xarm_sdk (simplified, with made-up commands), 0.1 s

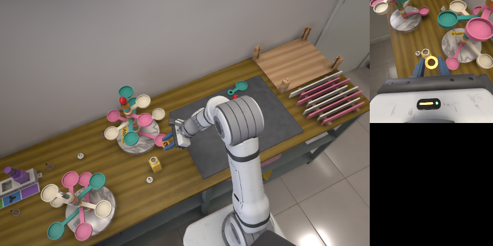R 499 125 197, 19 68 -71, 97 -26 1, 33. Base. Camera 33 199 1193, 46 -17 -87, -42 -91 -5
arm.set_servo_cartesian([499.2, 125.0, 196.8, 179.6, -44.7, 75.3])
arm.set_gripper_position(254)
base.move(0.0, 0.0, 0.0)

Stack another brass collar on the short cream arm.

arm.set_servo_cartesian([492.1, 178.6, 218.3, 179.8, -44.9, 80.1])
arm.set_gripper_position(209)
